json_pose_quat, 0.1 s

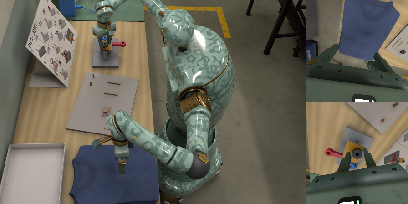R 449 -313 939, 1 -1 -100, 85 52 0, 38. L 438 415 1024, 0 0 -100, 0 -100 0, 110. Base. Camera 500 1082 2164, -15 -62 -77, -99 15 7
{"right": {"position": [0.449, -0.313, 0.939], "rotation": [0.006, 0.489, 0.872, -0.004], "gripper": 0.038}, "left": {"position": [0.438, 0.415, 1.024], "rotation": [0.000, 1.000, 0.001, 0.000], "gripper": 0.110}, "base": [0.000, 0.000, 0.000]}

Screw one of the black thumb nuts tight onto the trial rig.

{"right": {"position": [0.450, -0.313, 0.940], "rotation": [0.007, 0.255, 0.967, -0.003]}}
